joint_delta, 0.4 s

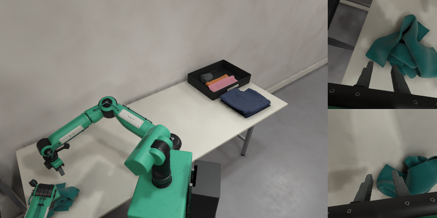R joints 106 23 -112 79 -72 79 -13, 678 -118 953, -1 0 -100, -90 44 1, 41. L joints 98 32 -98 106 75 -71 41, 628 75 957, 38 -12 -91, -56 -82 -13, 38. Torso joints 575. Base. Camera -79 491 2039, 17 -74 -65, -98 -20 -3

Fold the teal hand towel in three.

R499476474488514471671497 L494502491511469512487500
